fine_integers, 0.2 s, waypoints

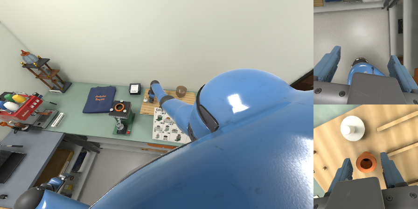R 634 -407 858, 15 9 -98, 55 -84 1, 56. L 375 386 993, 29 18 -94, 50 -86 -1, 94. Base. Head -38 55. Camera 87 -45 1702, 45 -35 -82, -62 -79 0
63419,-40720,85842,-29578,-8861,-2641,5620,37547,38643,99325,-29001,-7786,-5077,9400,0,0,0,-6632,9602

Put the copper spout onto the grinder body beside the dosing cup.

63367,-40658,85719,-29563,-8852,-2615,5620,37606,38673,99276,-29080,-7689,-4934,9400,11,8,3,-6538,9614
